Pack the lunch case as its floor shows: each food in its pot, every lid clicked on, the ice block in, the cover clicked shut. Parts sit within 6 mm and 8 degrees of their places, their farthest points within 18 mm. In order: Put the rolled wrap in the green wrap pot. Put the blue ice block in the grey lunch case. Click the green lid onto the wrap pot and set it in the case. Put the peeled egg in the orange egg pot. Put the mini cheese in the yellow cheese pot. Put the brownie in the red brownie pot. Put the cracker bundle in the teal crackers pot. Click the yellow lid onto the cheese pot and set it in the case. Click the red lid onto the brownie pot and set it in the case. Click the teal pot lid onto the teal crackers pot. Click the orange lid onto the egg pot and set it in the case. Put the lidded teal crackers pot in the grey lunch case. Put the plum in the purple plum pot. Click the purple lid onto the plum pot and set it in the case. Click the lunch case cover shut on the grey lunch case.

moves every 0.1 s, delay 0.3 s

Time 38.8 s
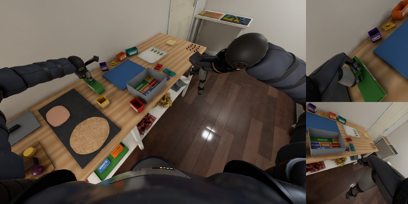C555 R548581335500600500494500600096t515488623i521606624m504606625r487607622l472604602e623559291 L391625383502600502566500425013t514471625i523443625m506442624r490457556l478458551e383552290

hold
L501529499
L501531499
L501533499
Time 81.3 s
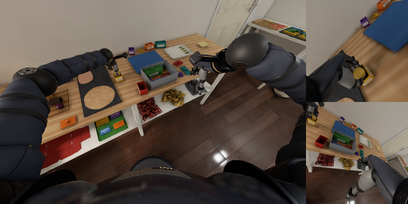C555 R548581334500600500494500600096t515488623i521606624m504606625r487607622l472604602e624559289 L432626403500600500534500406034t515480625i524430625m507430626r490459559l478459553e409559307

Lt500503500m500494500r500500503l500500502
Lr500500504
L499499499t500502500i500497500m500498500r500499503l500500502
L495493497r500500502
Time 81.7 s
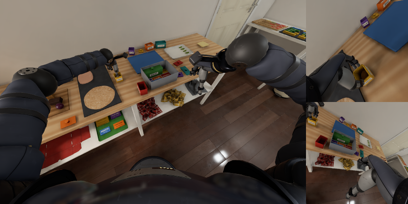C555 R548581334500600500494500600096t515488623i521606624m504606625r487607622l472604602e624559289 L432626403500600500534500406045t515484625i524424625m507423626r490459560l478459554e409559307

L489488493t500501500m500499499r500500502l500500502
L476490485
L462495477r500500502l500500502e464491479
L456499474
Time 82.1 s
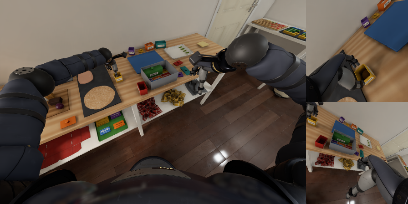C555 R548581334500600500494500600096t515488623i521606624m504606625r487607622l472604602e624559289 L430624402500600500534500406050t515486625i524421625m507421626r490459564l478460556e407558307

L456500473
L456501473l501501501
L457501474
L457500474e473495469
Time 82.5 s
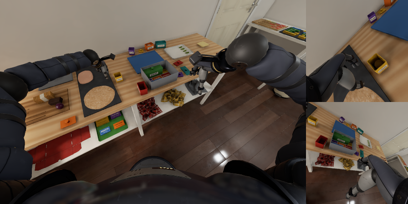C555 R548581334500600500494500600096t515488623i521606624m504606625r487607622l472604602e624559289 L414622392500600500534500406051t515486625i524421625m507420625r490459566l478460558e393555298

L457500474
L457500474
L457501473
L456501474
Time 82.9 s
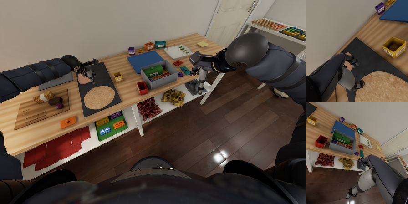C555 R548581334500600500494500600096t515488623i521606624m504606625r487607622l472604602e624559289 L395623380500600500534500406051t515486625i524421625m507420625r490459566l479460559e380554284

L456501474
L457500473
L457500473
L457501474
